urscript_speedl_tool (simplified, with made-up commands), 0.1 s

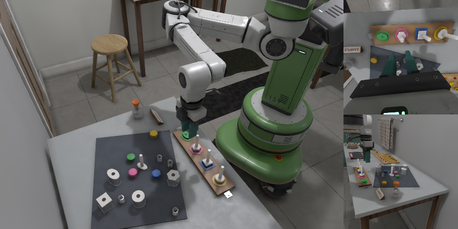R 64 672 607, 0 100 0, 59 0 -81, 27. Base. Camera 802, 0 70 71, 100 -1 0

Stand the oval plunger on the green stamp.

speedl(in_tool([-0.228, -0.065, -0.007, -0.01, 0.01, -0.11]), a=5)
rq_move(181)
set_base([0.000, 0.000, 0.00])
